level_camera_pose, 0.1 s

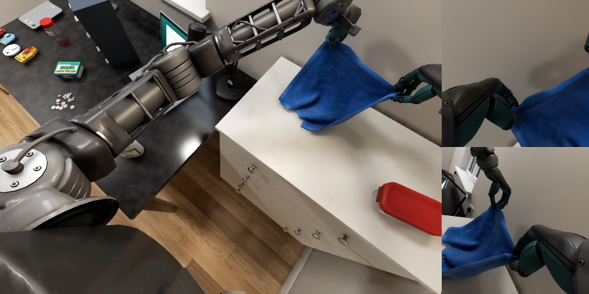R 472 408 305, 1 98 22, 3 -22 97, 2, tips 16 40 123, 21 57 125, 4 56 125, -12 53 121. L 337 400 488, 19 98 10, -75 21 -62, 2, tips 17 -41 122, 21 -59 125, 4 -58 125, -12 -55 122. Base. Head 47 69. Camera 807, 0 93 36, 100 0 0
R618602326501598522503478597002t500500500i500500500m500500500r500500500 L584600372519598510425521438002t500500500i500500500m500500500r500500500 B500500500 E500500

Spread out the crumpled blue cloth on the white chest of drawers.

R625591328503596528509472596000t500508497i499493498m500497499r500499500 L585589371525596512418527449000t499494498i500506498m500502499r500499500
